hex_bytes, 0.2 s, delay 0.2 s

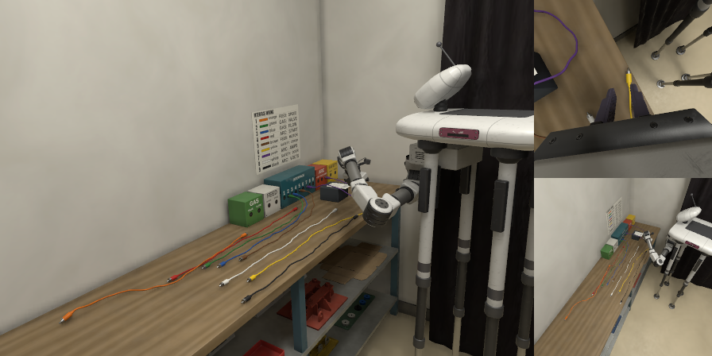R 409 563 1713, 34 91 25, 59 0 -81, 26. Base. Camera 668, -2 26 97, 100 7 0

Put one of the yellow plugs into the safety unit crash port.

7D380C8577F780080AC44800800800
